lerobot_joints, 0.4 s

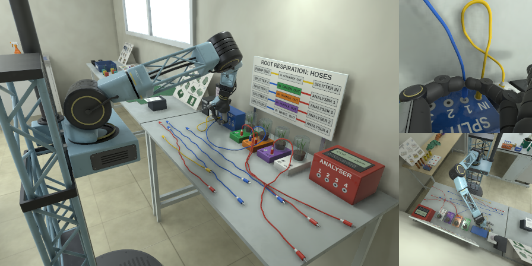R joints 10 72 53 79 -46 43 -48, 810 359 48, 2 35 -94, -7 94 35, 1, tips 0 -15 158, 30 116 164, 0 9 160, -30 116 164. Torso joints 605. Base. Camera -23 -839 659, 46 78 -43, 86 -51 0
{"j1.pos": 10.0, "j2.pos": 71.9, "j3.pos": 52.6, "j4.pos": 79.3, "j5.pos": -45.7, "j6.pos": 42.9, "j7.pos": -48.4, "grip.pos": 0, "thumb_x.pos": 0.0, "thumb_y.pos": -14.8, "thumb_z.pos": 158.0, "index_x.pos": 30.3, "index_y.pos": 115.9, "index_z.pos": 164.1, "middle_x.pos": 0.0, "middle_y.pos": 9.1, "middle_z.pos": 160.4, "ring_x.pos": -30.3, "ring_y.pos": 116.1, "ring_z.pos": 163.9, "t1.pos": 605.4, "forward.pos": 0.0, "left.pos": 0.0, "turn_left.pos": 0.0}

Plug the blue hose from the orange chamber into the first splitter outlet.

{"j1.pos": 9.6, "j2.pos": 72.5, "j3.pos": 52.4, "j4.pos": 78.3, "j5.pos": -45.7, "j6.pos": 43.1, "j7.pos": -48.8, "grip.pos": 0, "thumb_x.pos": 0.0, "thumb_y.pos": -12.4, "thumb_z.pos": 156.2, "index_x.pos": 30.3, "index_y.pos": 116.4, "index_z.pos": 163.5, "middle_x.pos": 0.0, "middle_y.pos": 4.1, "middle_z.pos": 157.5, "ring_x.pos": -30.3, "ring_y.pos": 115.8, "ring_z.pos": 164.1, "t1.pos": 605.4, "forward.pos": 0.0, "left.pos": 0.0, "turn_left.pos": 0.0}
